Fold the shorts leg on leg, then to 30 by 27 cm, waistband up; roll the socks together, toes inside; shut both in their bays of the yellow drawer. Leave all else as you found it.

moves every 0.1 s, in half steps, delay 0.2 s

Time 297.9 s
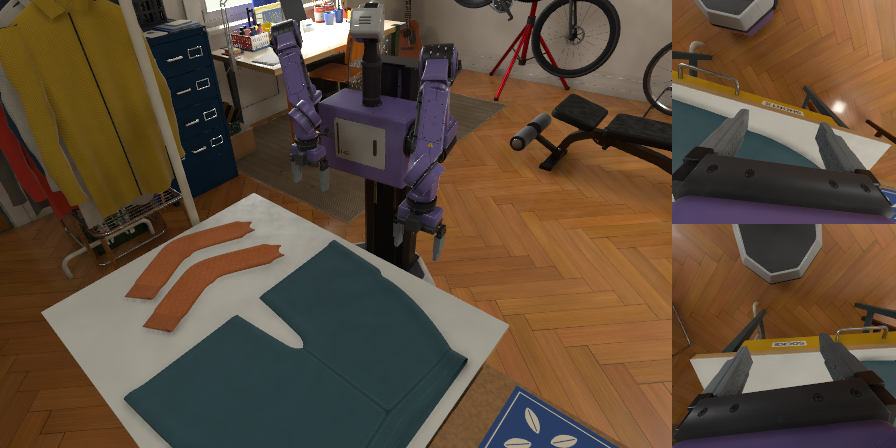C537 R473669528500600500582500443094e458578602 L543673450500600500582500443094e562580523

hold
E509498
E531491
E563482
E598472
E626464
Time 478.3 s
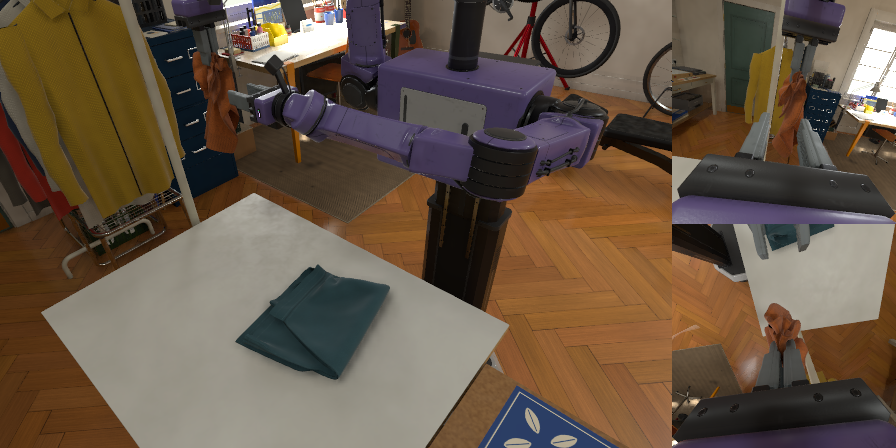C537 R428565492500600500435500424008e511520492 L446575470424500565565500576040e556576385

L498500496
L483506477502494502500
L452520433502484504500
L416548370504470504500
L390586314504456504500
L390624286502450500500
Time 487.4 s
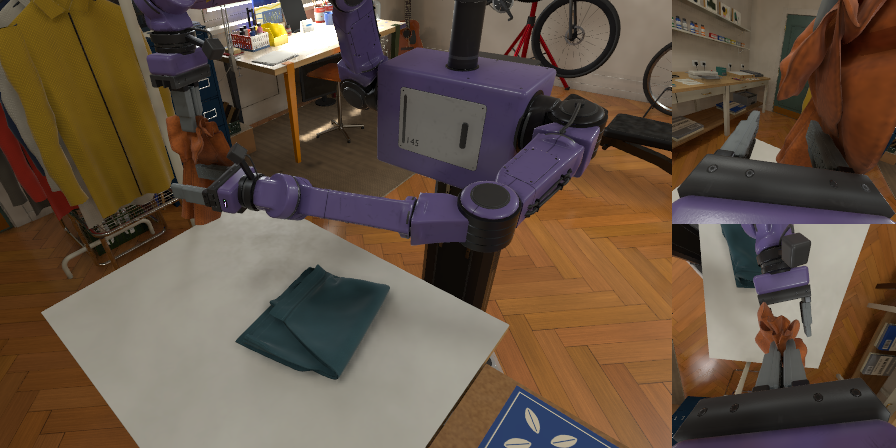C537 R433575427496599489465488407008e506525481 L423600426406500535535500594066e556599385

R500498500471498512500
R500498500471500512500
R502498500471500512500
R502498500473500510500e531490522
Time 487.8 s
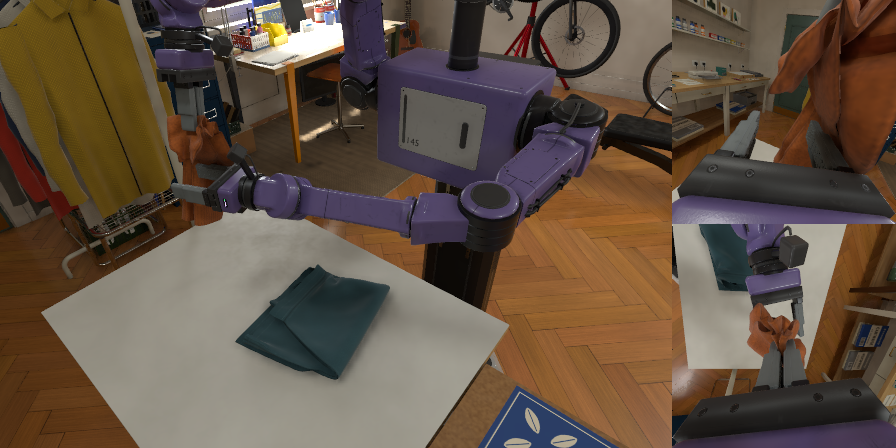C537 R433575428491597475467474409008e510522484 L423600426406500535535500594066e556599385

R502498502477500509500e529496510
R500498502482500507500e528502496
R500498500
hold
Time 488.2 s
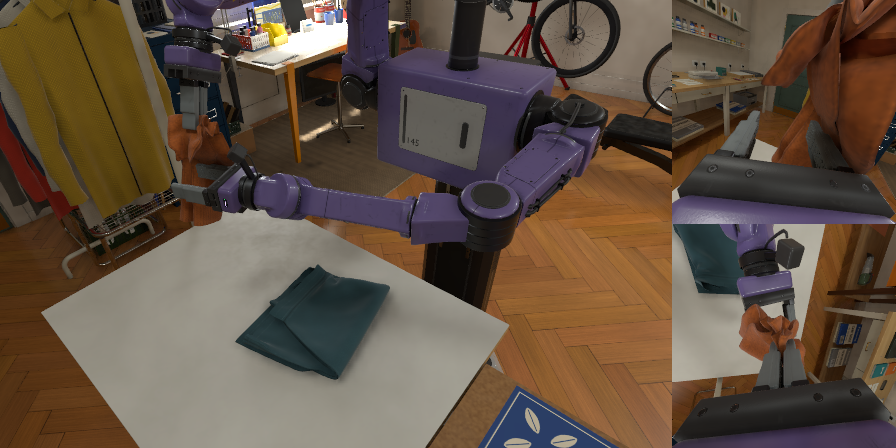C537 R433575428486591462469459414008e515521488 L423600426406500535535500594066e556599385

hold
R500500500498500500500
hold
hold
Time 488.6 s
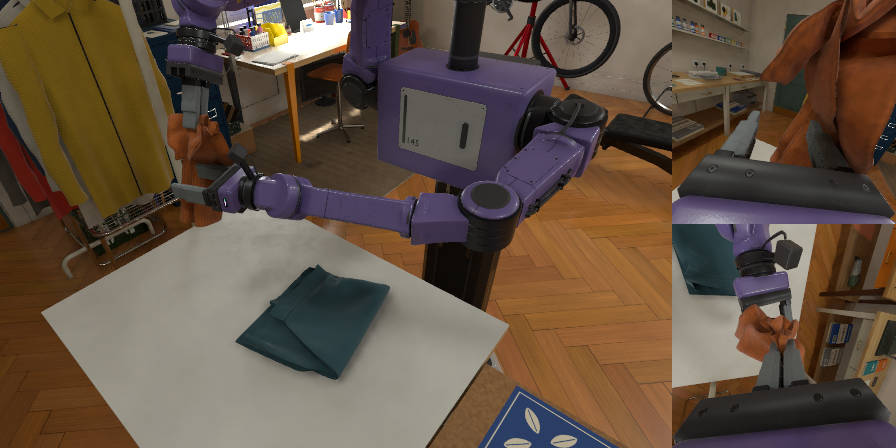C537 R433575428484589458469455416008e517521487 L423600426406500535535500594066e556599385

hold
hold
hold
hold
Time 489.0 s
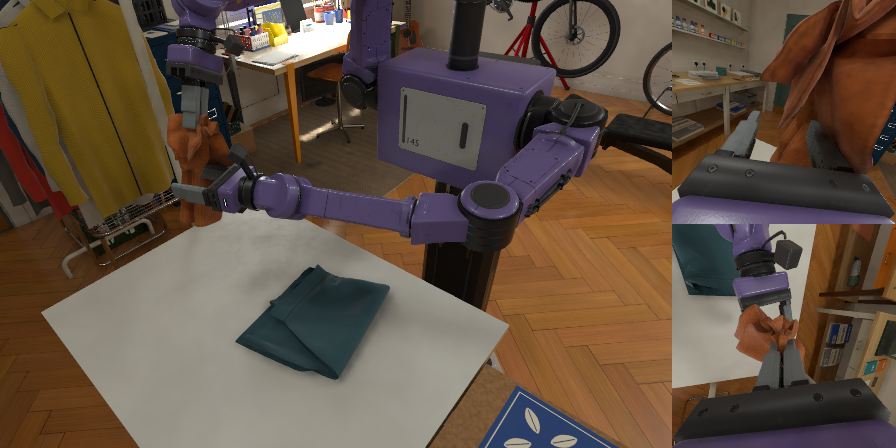C537 R433575428484589457469454416008e517521487 L423600426406500535535500594066e556599385

hold
hold
hold
hold
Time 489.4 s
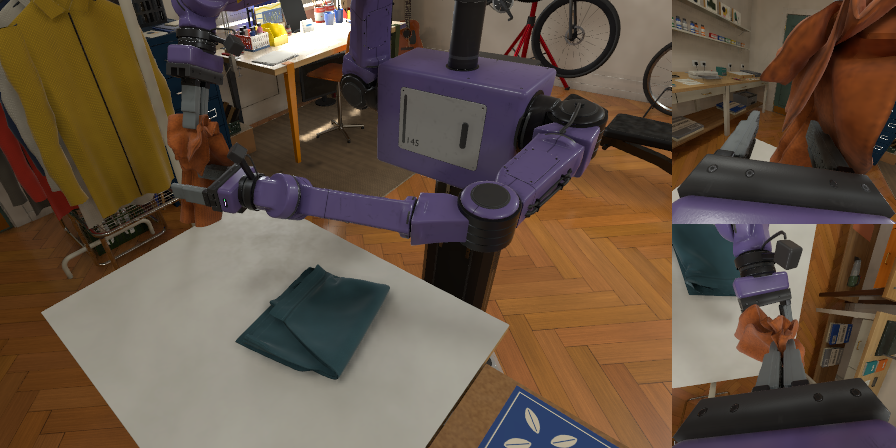C537 R433575428484589457469455416008e517521487 L423600426406500535535500594066e556599385

hold
hold
hold
hold
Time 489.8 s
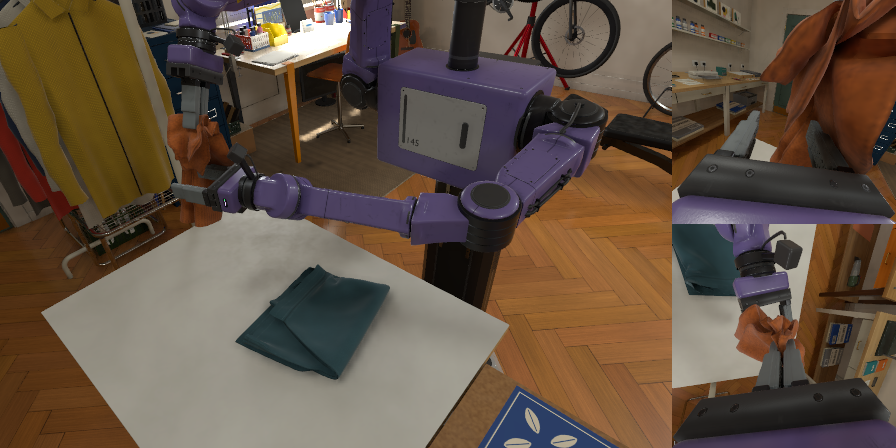C537 R433575428484589457469455416008e517521487 L423600426406500535535500594066e556599385

hold
hold
hold
hold
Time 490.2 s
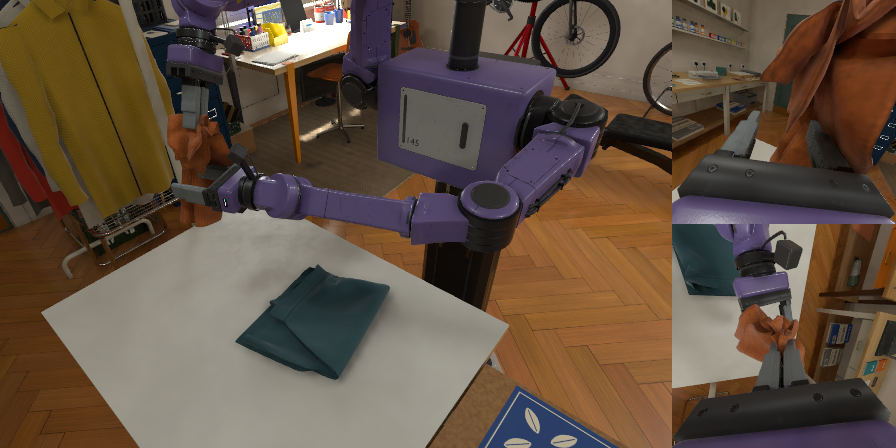C537 R433575428484589457469455416008e517521487 L423600426406500535535500594066e556599385

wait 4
R500502500
R500508500500500500500
R500516500502500500500
R500522500e494500500
R500524500504500498500e490498503
R500526500e488498505
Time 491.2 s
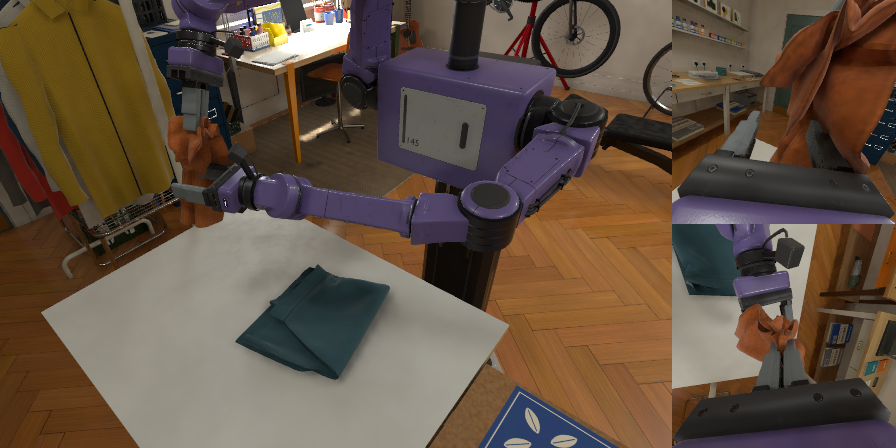C537 R433577428484589458469455416008e517521487 L423600426406500535535500594066e556599385

R500524500504500498500e490498501
R500524500504500498500e492500497
R500522500506500498500e490500497
R500520500508500497500e486502499
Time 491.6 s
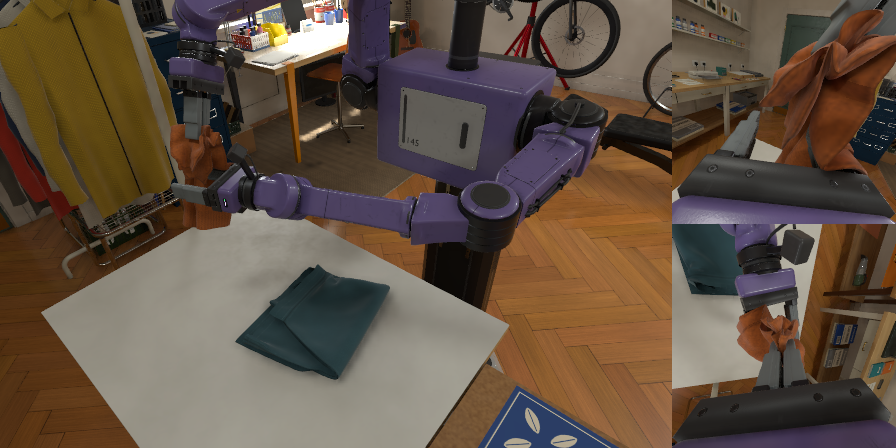C537 R433581428485590460469457415008e516521487 L423600426406500535535500594066e556599385

R500518500512500497500e480502497
R500516500516500495500e478504493
R500516498518500493500
R500514498520500493500
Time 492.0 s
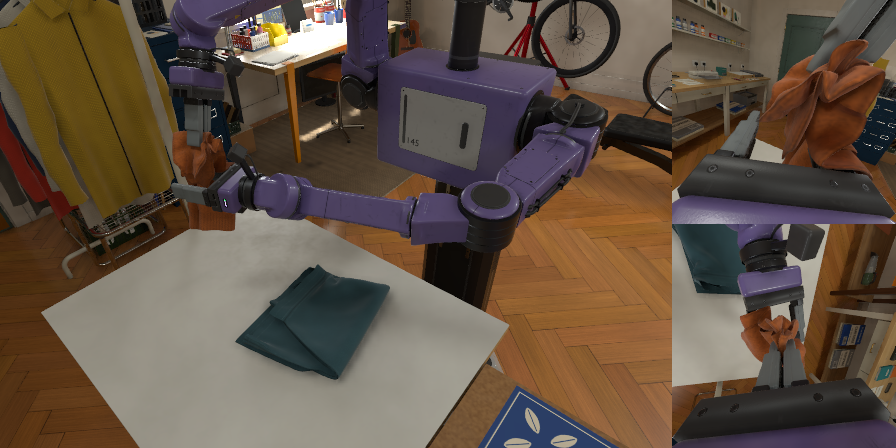C537 R433584428487593465468462413008e513521487 L423600426406500535535500594066e556599385

R500514496521500491500
R498514496523500491500
R498514496523500491500
R498514498522500493500e469514480
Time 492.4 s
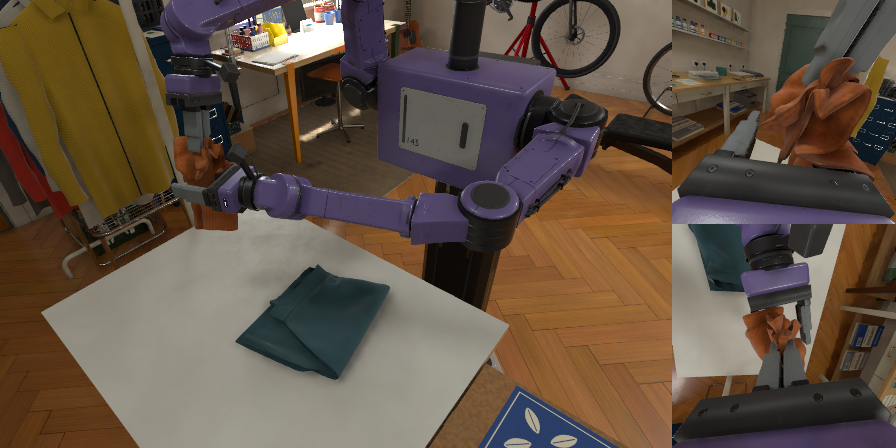C537 R433586427491596475467473410008e510523484 L423600426406500535535500594066e556599385

R500516498522500493500e467514484
R500516498523500491500e465514486
R500516498521500491500
R498516496520500493500
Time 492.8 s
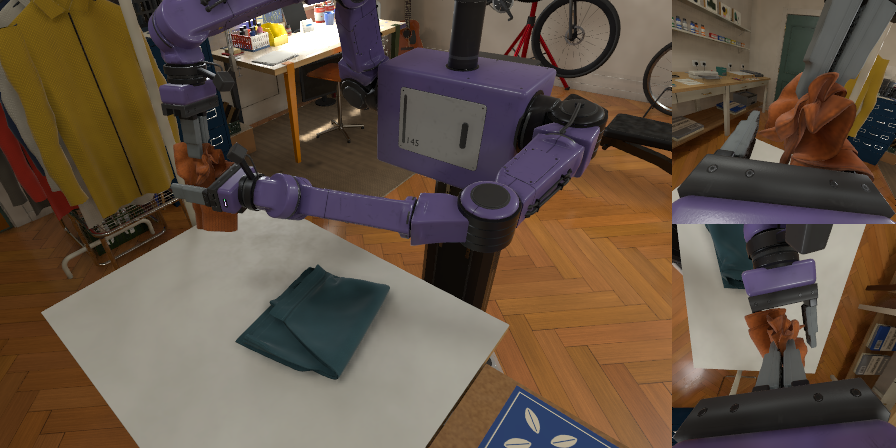C537 R432589427495599488466487407008e504525480 L423600426406500535535500594066e556599385

R498514496516500493500
R500512498514500495500
hold
hold
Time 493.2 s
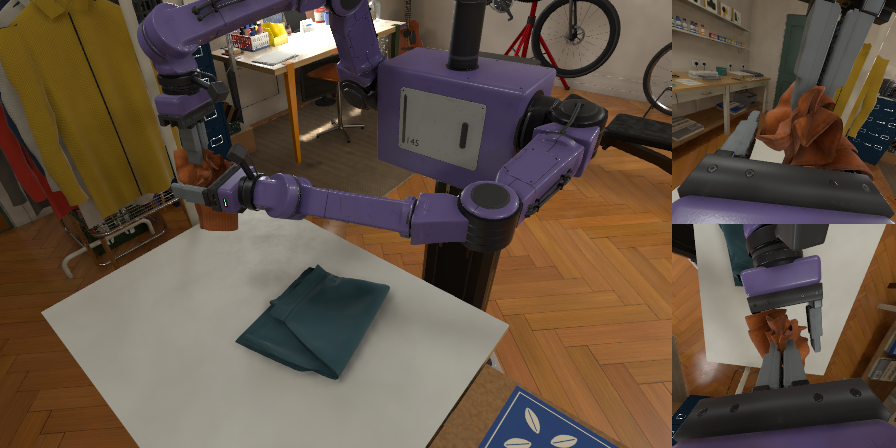C537 R432591426499600498465498406008e500528477 L423600426406500535535500594066e556599385

hold
R500500500
hold
hold
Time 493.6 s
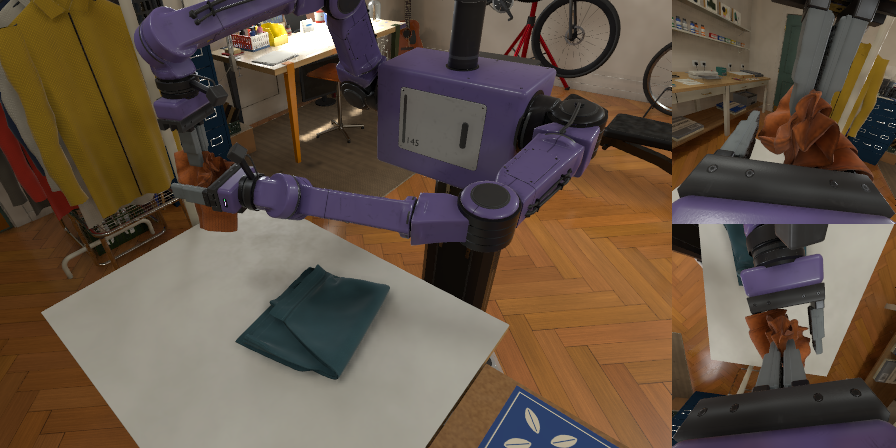C537 R432592426500600500465500406008e499528476 L423600426406500535535500594066e556599385

hold
hold
hold
hold
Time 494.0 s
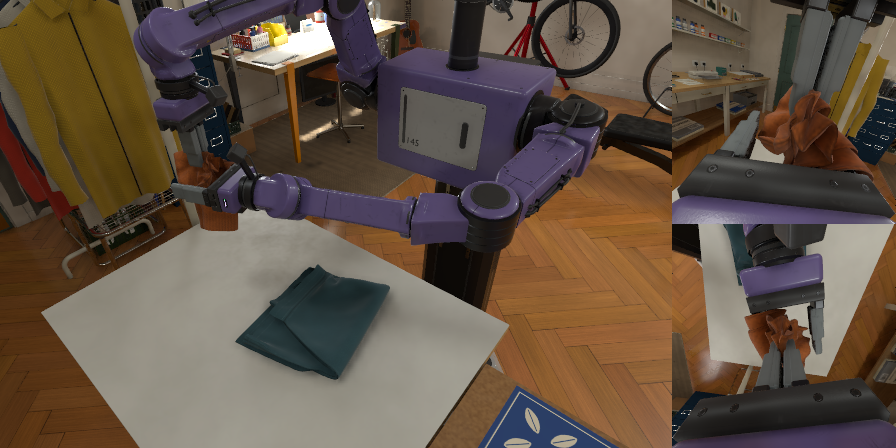C537 R432592426500600500465500406008e499529476 L423600426406500535535500594066e556599385

hold
hold
Re478490525
Re459484547
Re442482566
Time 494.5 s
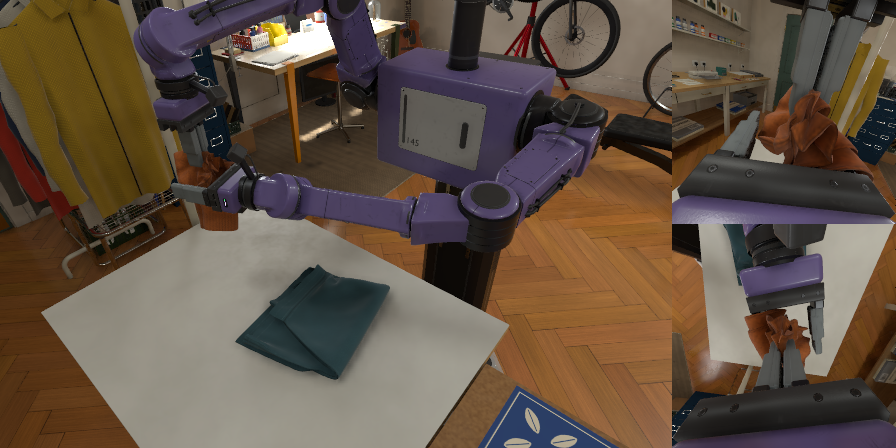C537 R432592426500600500465500406008e499528477 L423600426406500535535500594066e556599385

Re433488570
Re429496569
Re425506569
R502498498e422514565
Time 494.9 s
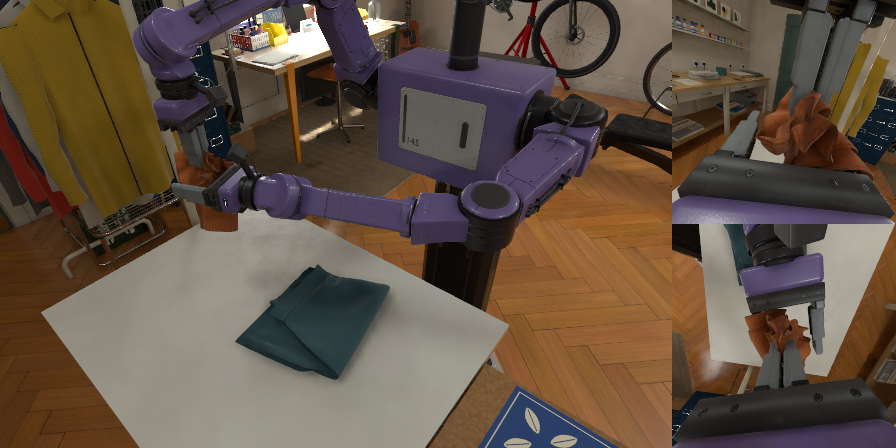C537 R432592426500600500465500406008e489526487 L423600426406500535535500594066e556599385

Re420522561
Re420530557
Re420538551
Re423546545
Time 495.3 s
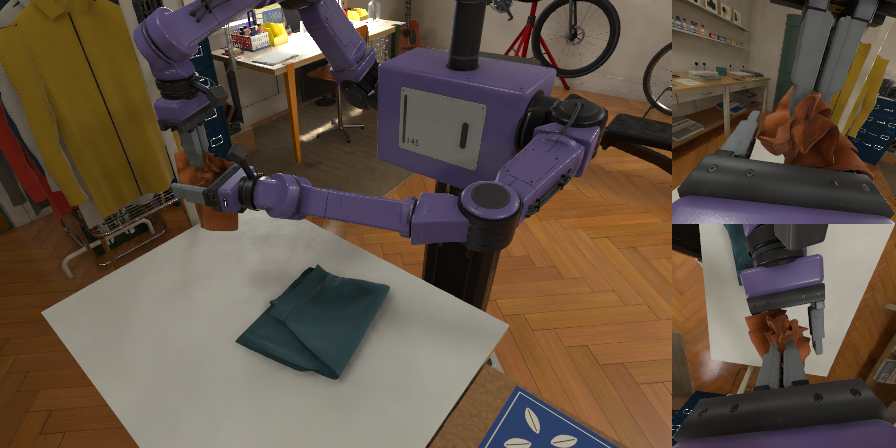C537 R432592426500600500466500406008e477529497 L423600426406500535535500594066e556599385

Re425554539
Re430558533
Re432562526
Re437566520
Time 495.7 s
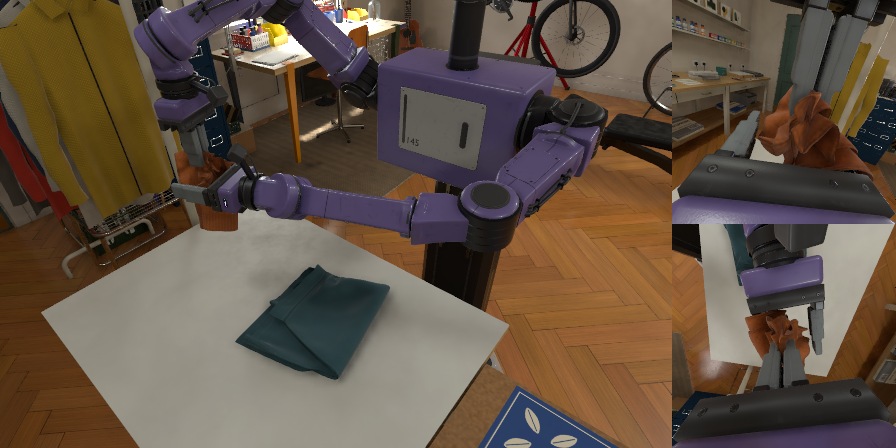C537 R432592426500600500466500406008e468534502 L423600426406500535535500594066e556599385

Re443568514
R498498502e455560511
R498492502498500502500e471540512
R500484504494500502500
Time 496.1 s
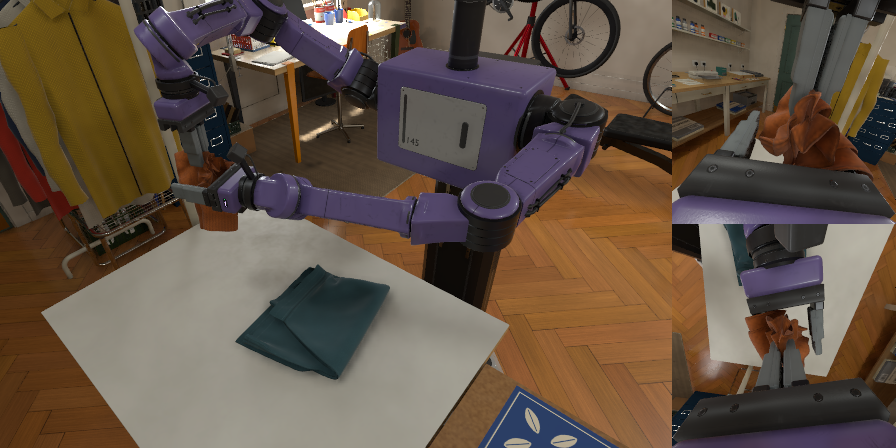C537 R432592426500600500466500406008e456546506 L423600426406500535535500594066e556599385

R500476504490500503500
R502470506486500505500
R499466508484500507500
R499466508482500507500
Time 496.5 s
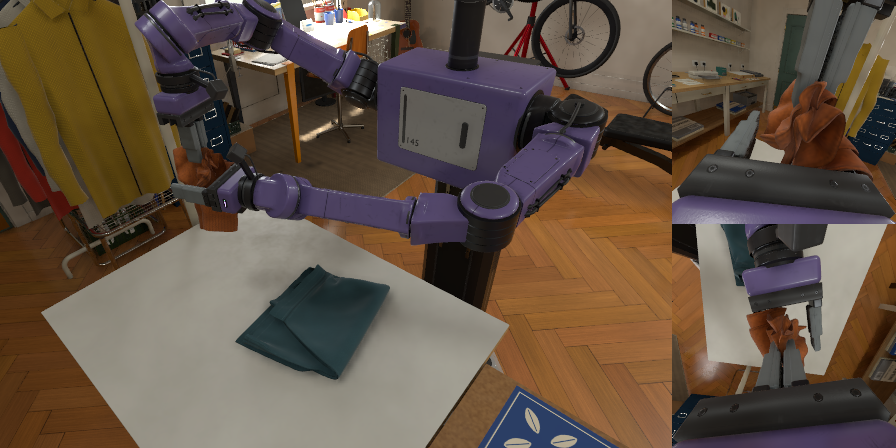C537 R432589427498600495465495406008e454549509 L423600426406500535535500594066e556599385

R499468508482500507500
R501468508482500507500
R499470508480500507500
R499472508478500507500
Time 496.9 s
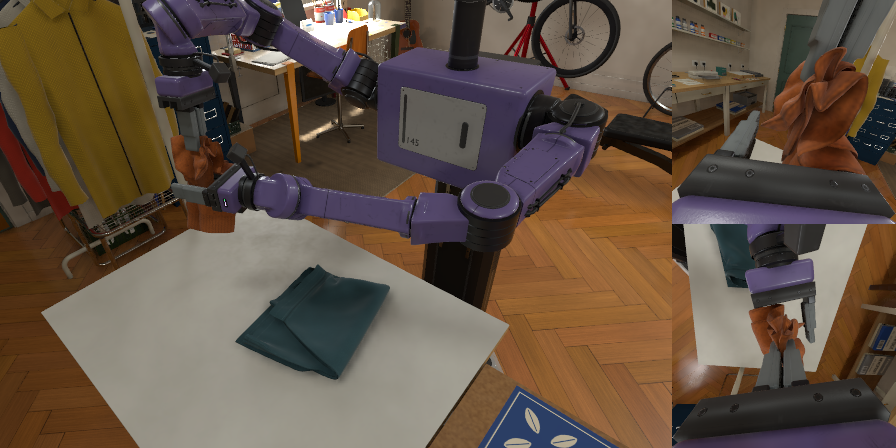C537 R432584428494599485466484407008e454549516 L423600426406500535535500594066e556599385

R499472510477500509500
R497474510475500508500e493524550
R499474510473500510500
R499476510473500510500
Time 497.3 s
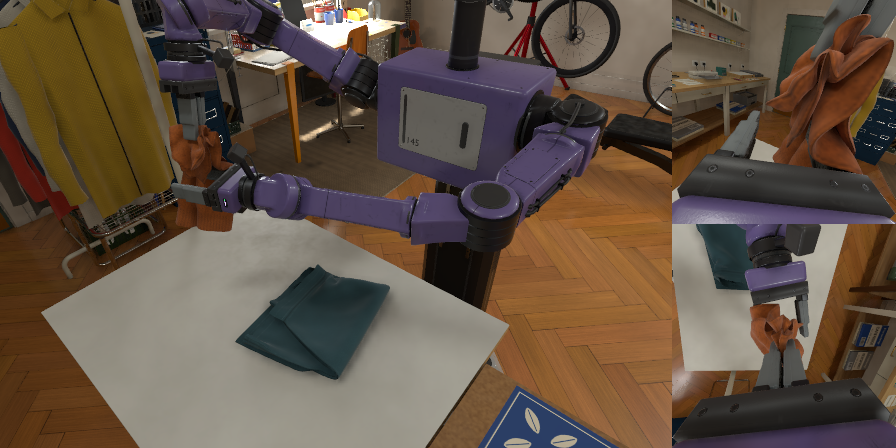C537 R432580429491596475467473410008e453550521 L423600426406500535535500594066e556599385

R499478510473500510500
R501480512473500510500
R501486512473500510500
R503492514473500510500
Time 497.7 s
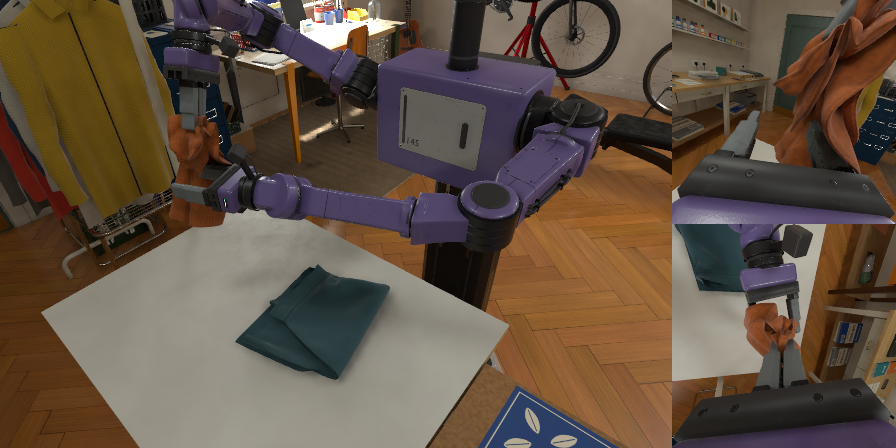C537 R431576431486591462468459414008e452554529 L423600426406500535535500594066e556599385

R503494514473500510500
R503498516473500510500
R505500518473500508500
R507504520473498508500
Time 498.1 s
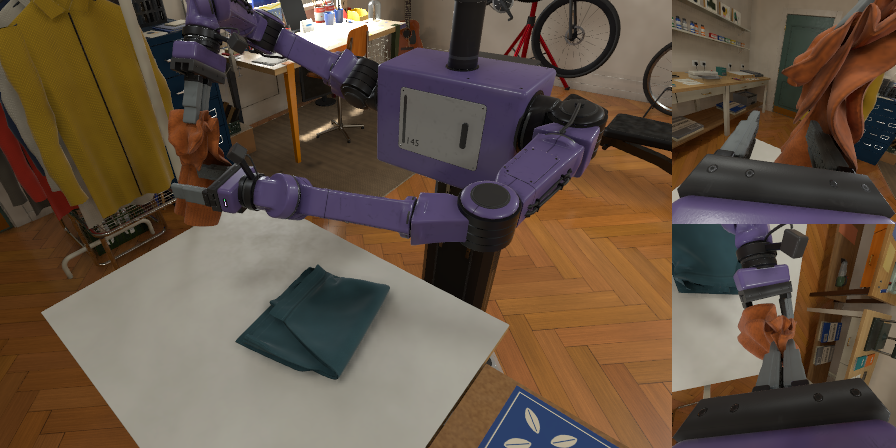C537 R432575433480583447471444422008e452561539 L423600426406500535535500594066e556599385

R507506520475498508500
R507506518477500509500
R505506514482500507500
R505506510486500505500
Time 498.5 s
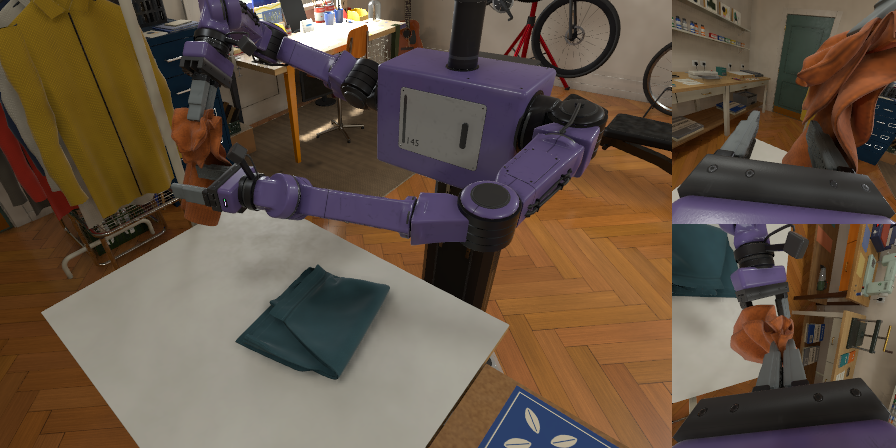C537 R432576436477574437475433431008e452570547 L423600426406500535535500594066e556599385

hold
hold
hold
hold
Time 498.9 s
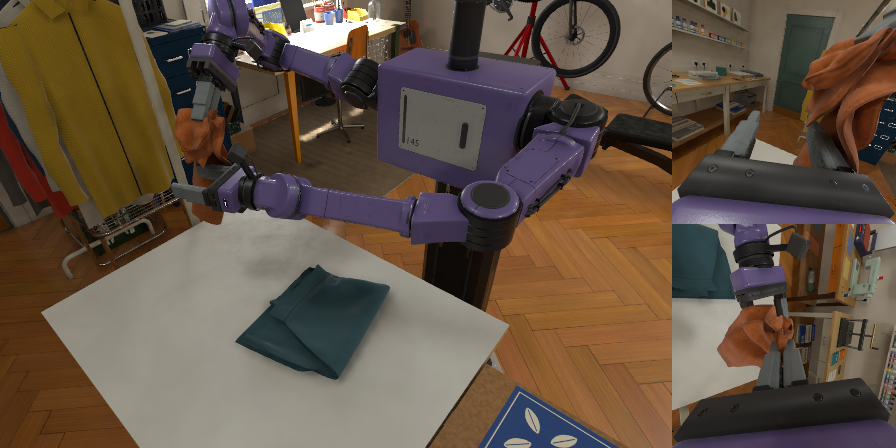C537 R433576438475569432476428435008e453574550 L423600426406500535535500594066e556599385

hold
hold
hold
hold
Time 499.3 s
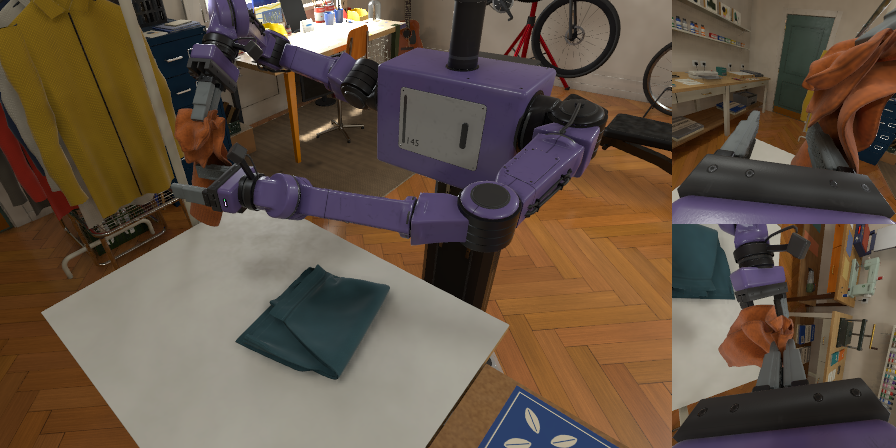C537 R433577438475569432476428435008e453574550 L423600426406500535535500594066e556599385

hold
hold
hold
hold
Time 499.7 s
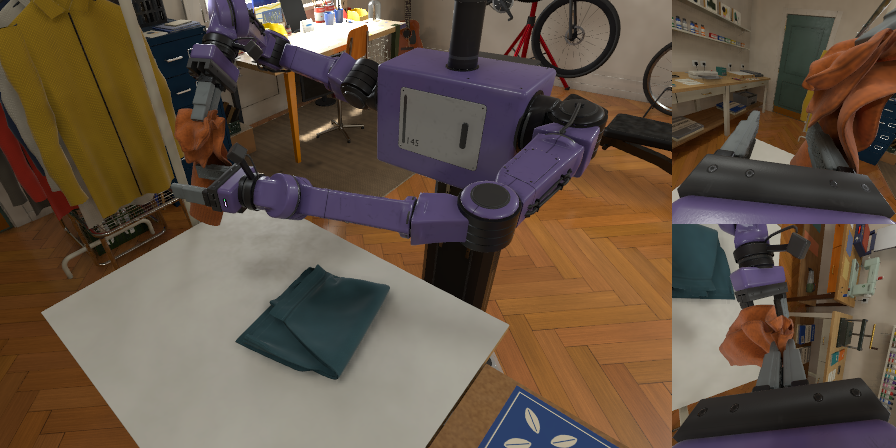C537 R433577438475569432476428435008e453574550 L423600426406500535535500594066e556599385

hold
hold
R500502500
R498506500498500502500
R498512500
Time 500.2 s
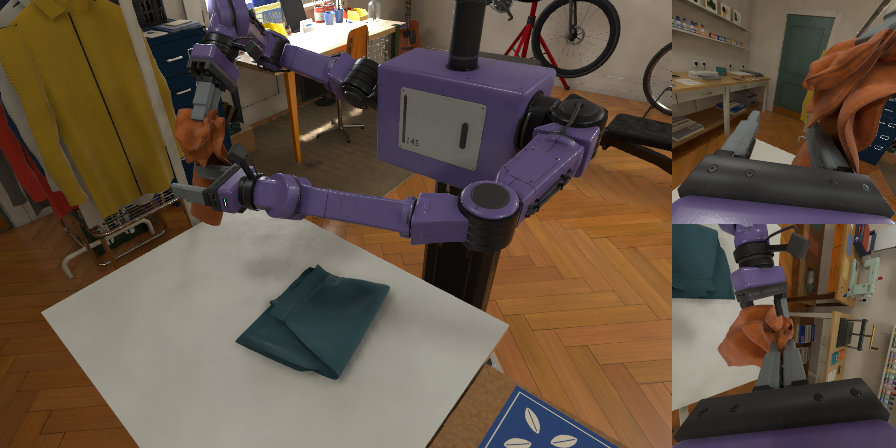C537 R433577438475569432476428435008e453574550 L423600426406500535535500594066e556599385

R498518500496500502500
R498520500496502502500
R498522500494502502500
R498520502494500504500
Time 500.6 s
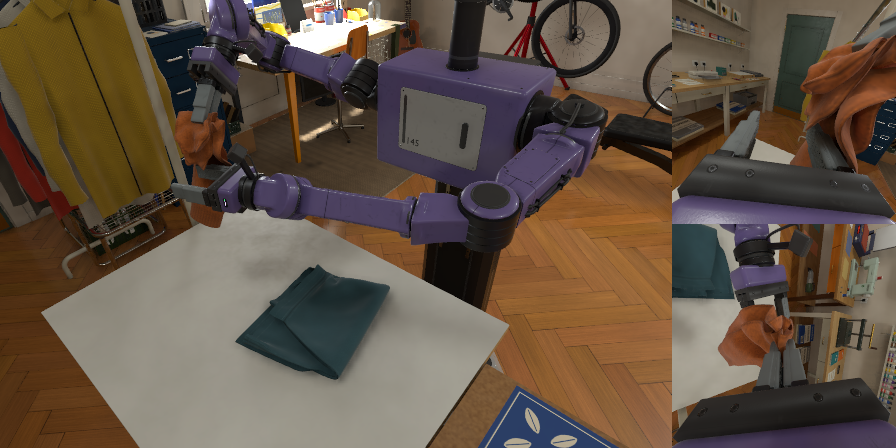C537 R433579438475569432476427436008e453576551 L423600426406500535535500594066e556599385

R500520504494500504500
R501518508494500504500
R505518512494500502500
R507516516492500501500
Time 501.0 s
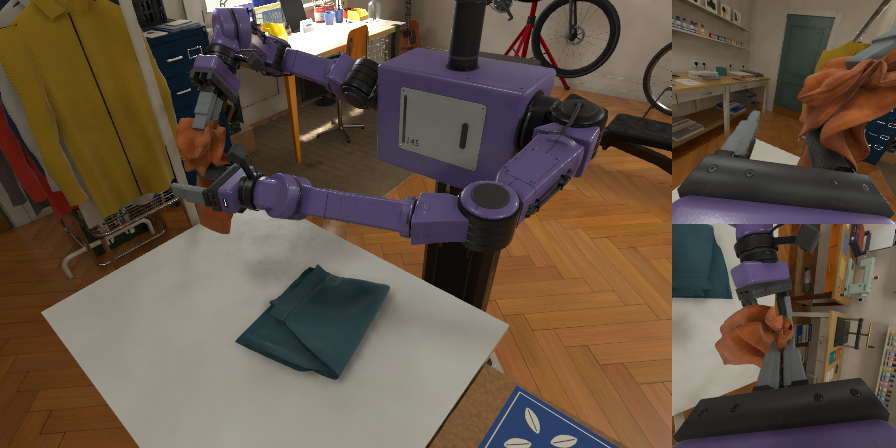C537 R432581438474567430477425438008e454579553 L423600426406500535535500594066e556599385

R509516519492500501500
R507518516494500504500
R507518514494500502500
R505520510496500502500
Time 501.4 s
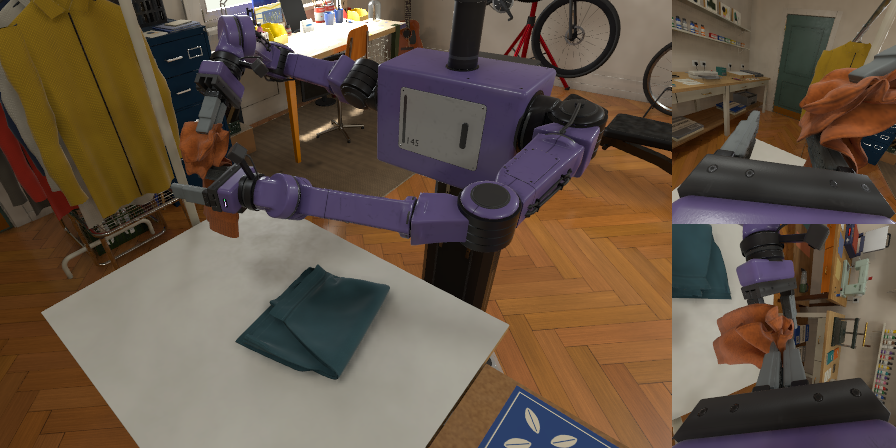C537 R433584440473564428478423440008e455584556 L423600426406500535535500594066e556599385

R504522506
R502524504
R502522504
R502520502
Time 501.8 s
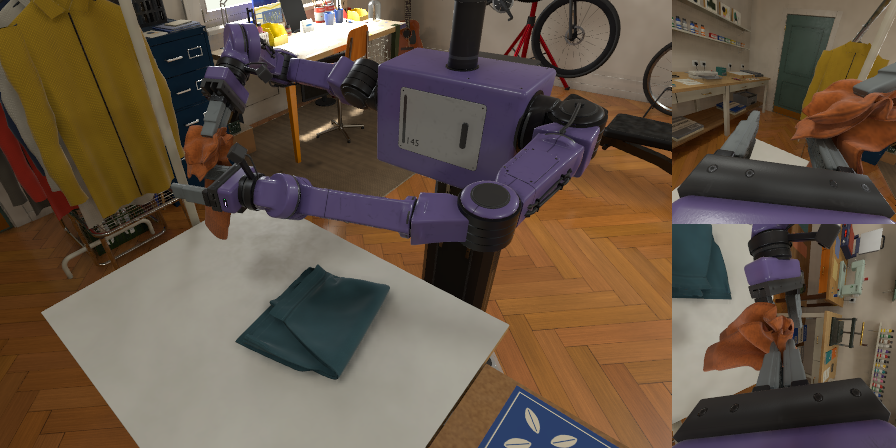C537 R434588442472562426478421442008e457589559 L423600426406500535535500594066e556599385

R502514502
hold
R500504500
hold
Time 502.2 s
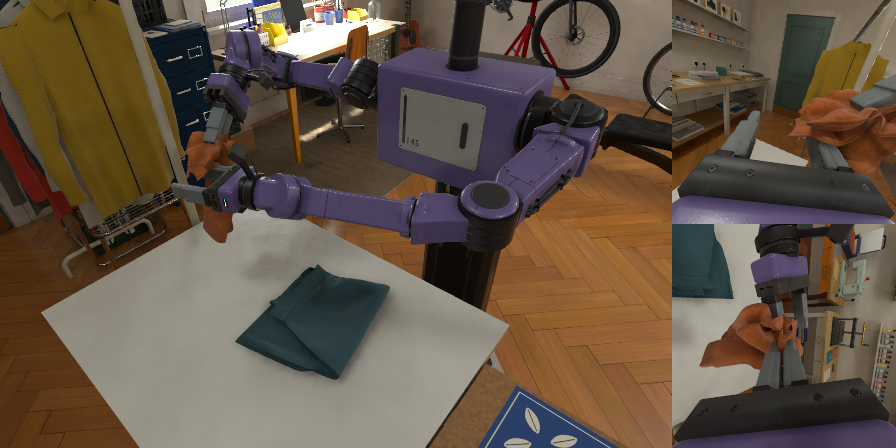C537 R434591442472562426478421442008e457590559 L423600426406500535535500594066e556599385

hold
hold
hold
hold
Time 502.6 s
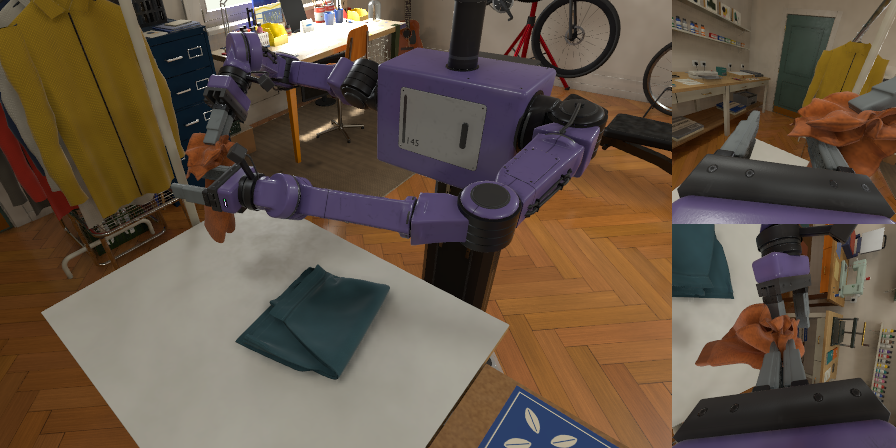C537 R434591442472562426478421442008e458591560 L423600426406500535535500594066e556599385

hold
hold
hold
hold
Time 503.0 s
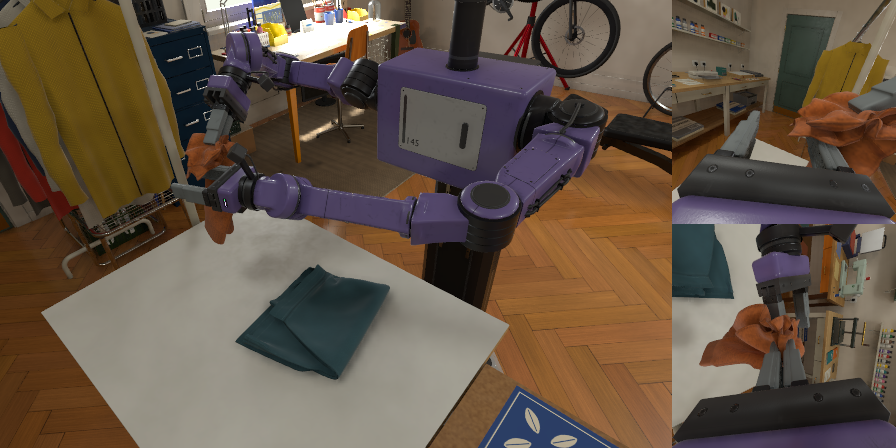C537 R434591442473562426478421442008e458591560 L423600426406500535535500594066e556599385

hold
hold
hold
hold
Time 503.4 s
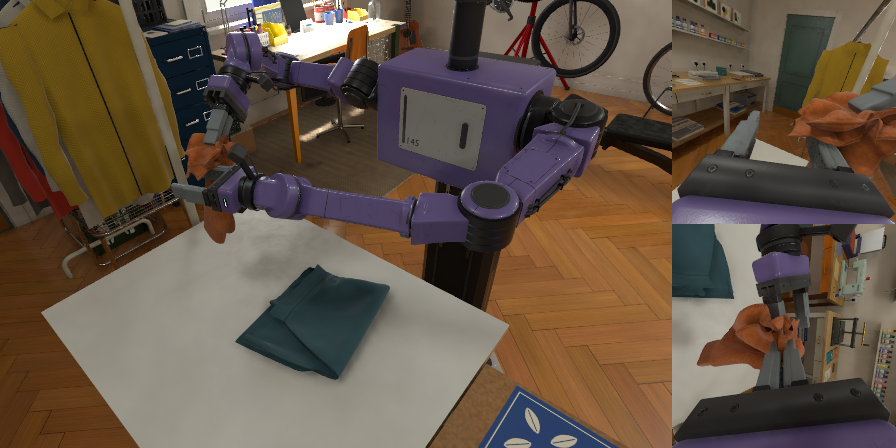C537 R434591442473562426478421442008e458591560 L423600426406500535535500594066e556599385

hold
hold
hold
hold
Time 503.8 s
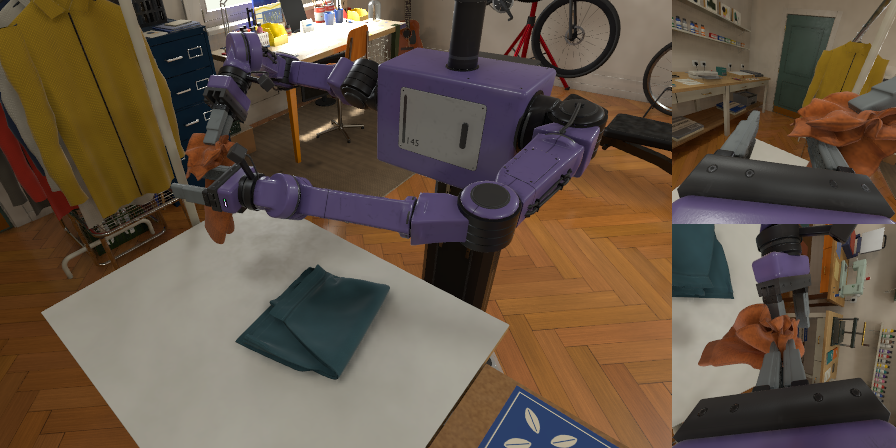C537 R434591442473562426478421442008e458591560 L423600426406500535535500594066e556599385

hold
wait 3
R500500498504500500500
R500500494508500499500
R499498490514500495500
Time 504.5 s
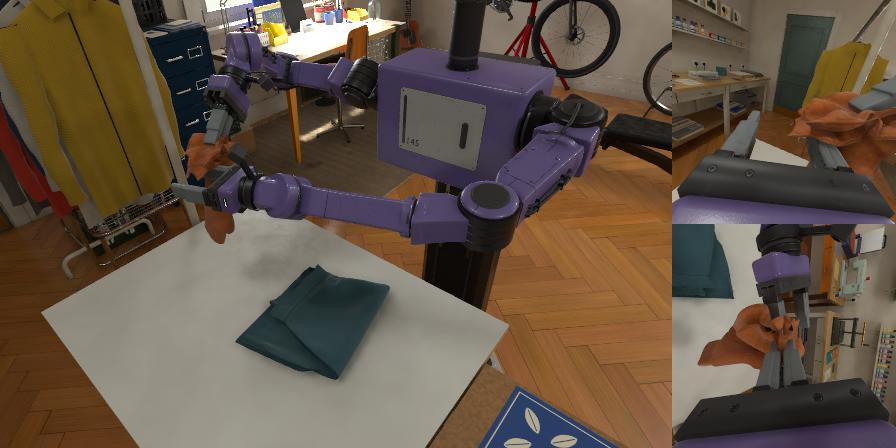C537 R434591442473562426478421442008e458591560 L423600426406500535535500594066e556599385

R499498486518500493500
R497498484523500491500
R497498482527500490500
R497498482529500490500
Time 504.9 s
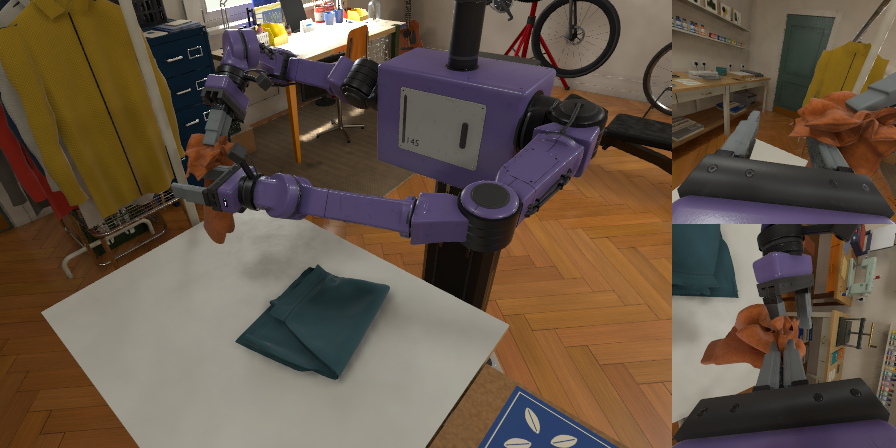C537 R434591441474568431476427436008e455584556 L423600426406500535535500594066e556599385

R497498482529500490500
R497498482529500490500
R497498482529500490500
R497498484529500490500e490446445
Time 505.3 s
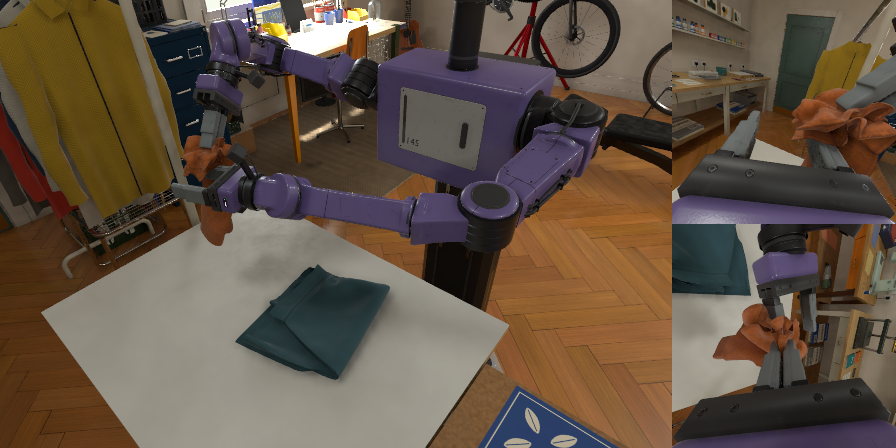C537 R433591438478578441473437427008e452576550 L423600426406500535535500594066e556599385

R497498486527500492500
R499498488523500491500
R501498490516500493500
R501498492510500495500
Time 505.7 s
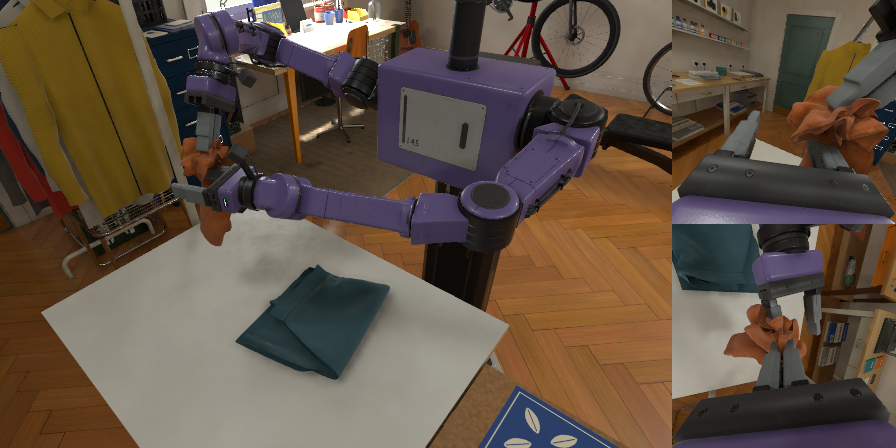C537 R432591436482587453470450419008e451567542 L423600426406500535535500594066e556599385

hold
hold
hold
hold
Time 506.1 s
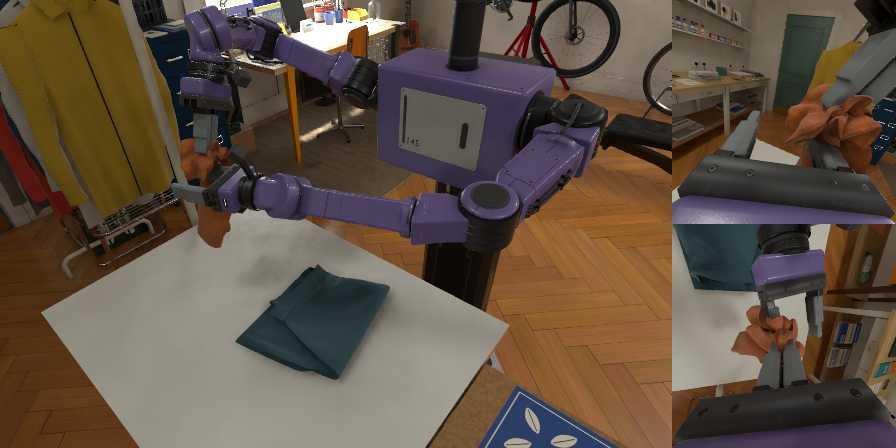C537 R432591434485590460468457415008e450563537 L423600426406500535535500594066e556599385

hold
hold
hold
hold
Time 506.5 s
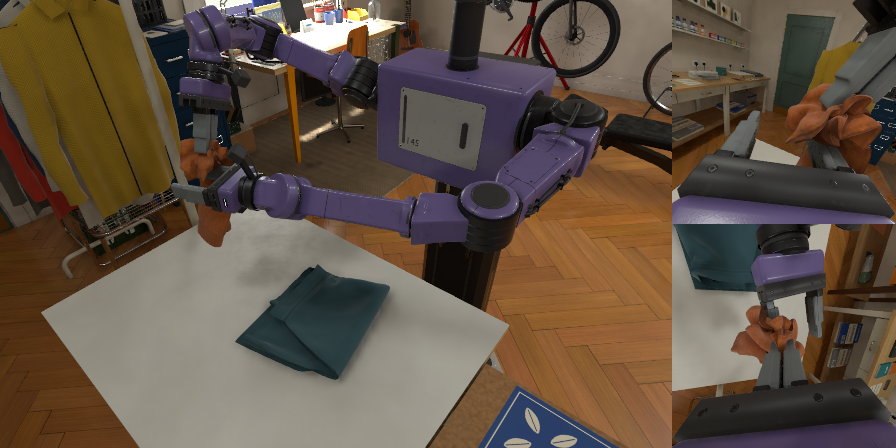C537 R432591434485591460468457415008e450563537 L423600426406500535535500594066e556599385

hold
hold
hold
hold
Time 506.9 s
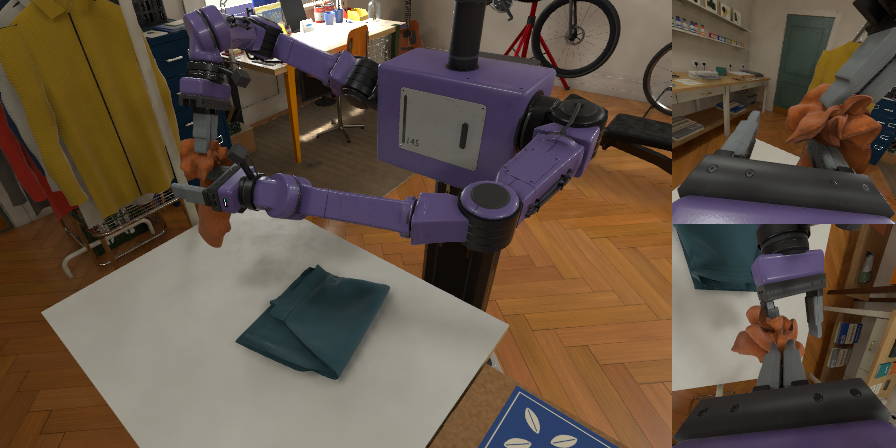C537 R432591434485590460468457415008e450563537 L423600426406500535535500594066e556599385

hold
hold
hold
hold
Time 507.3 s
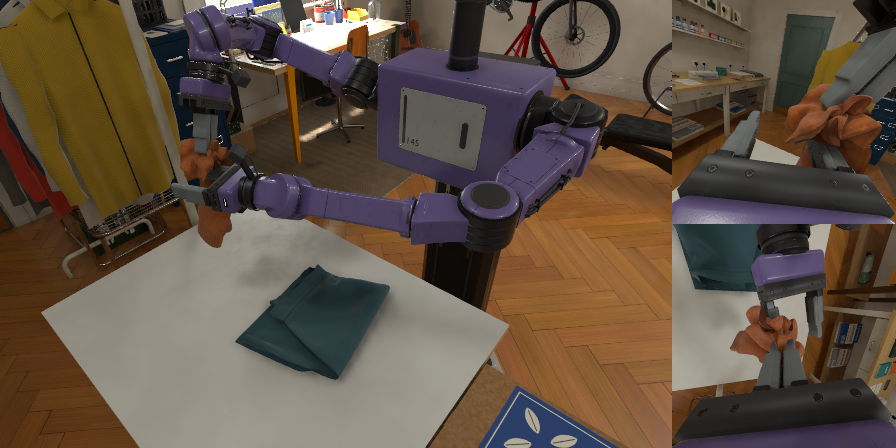C537 R432591434485590460468457415008e450563537 L423600426406500535535500594066e556599385

hold
R500502498504500498500
R500502496510500497500
R499504492516500495500
R499502490520500493500
R499504486522500493500
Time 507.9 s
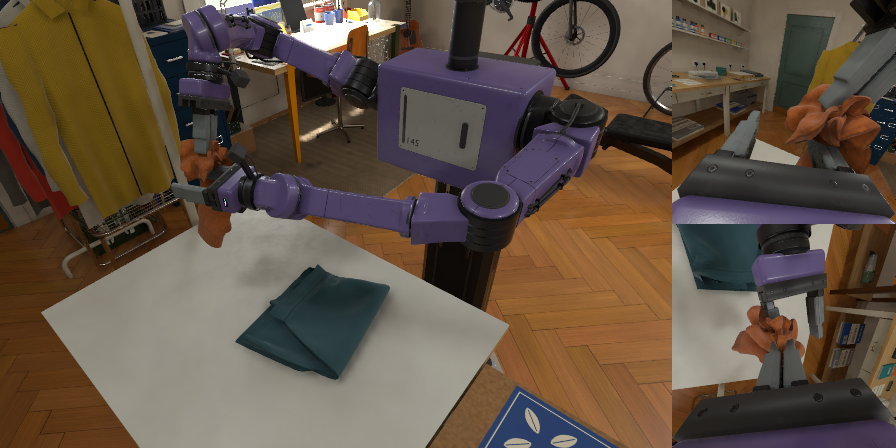C537 R432591434486592462468460414008e450562536 L423600426406500535535500594066e556599385

R499502484525500492500
R499502484527500492500
R499502484527500490500
R497504484527500490500
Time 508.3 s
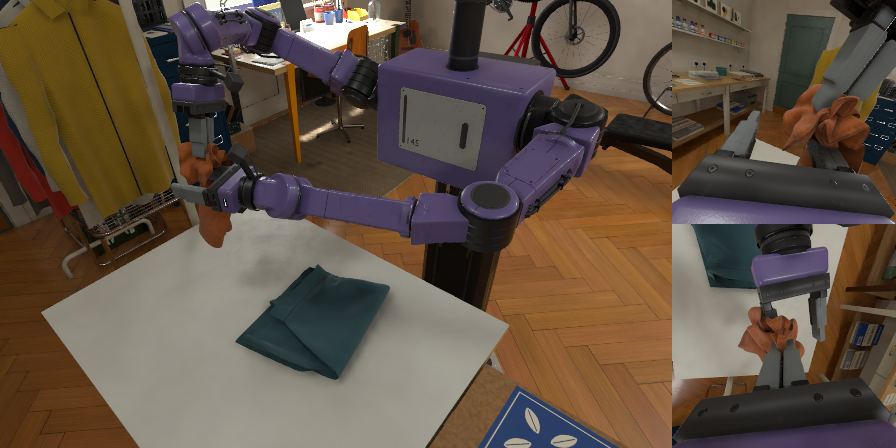C537 R432592432491597476466474409008e451555526 L423600426406500535535500594066e556599385

R497502484527500490500
R497502486527500492500e508482432
R499502488525500492500
R501502488520498493500
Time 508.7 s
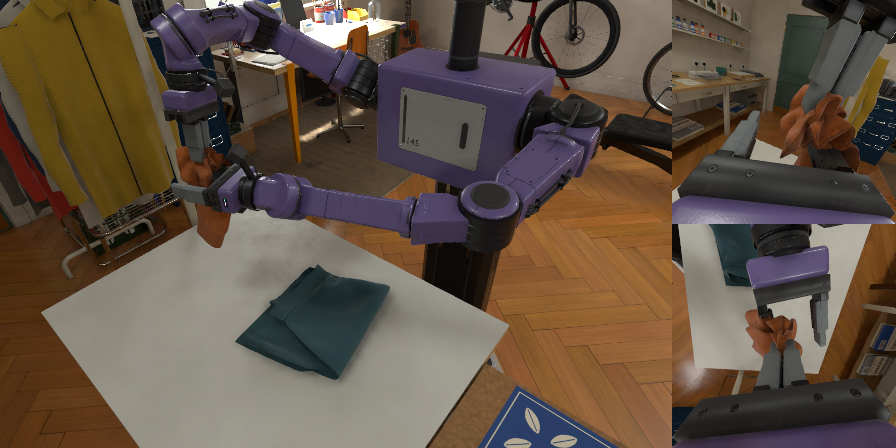C537 R431592429496599490465489407008e452551516 L423600426406500535535500594066e556599385

R501502490516500495500
R500500494510500497500
hold
hold
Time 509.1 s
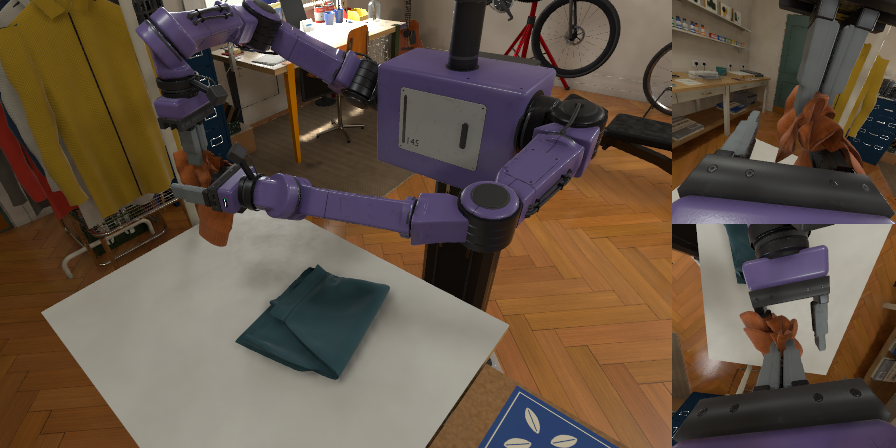C537 R431592428499600500465500406007e454549508 L423600426406500535535500594066e556599385

hold
R500500500
hold
hold
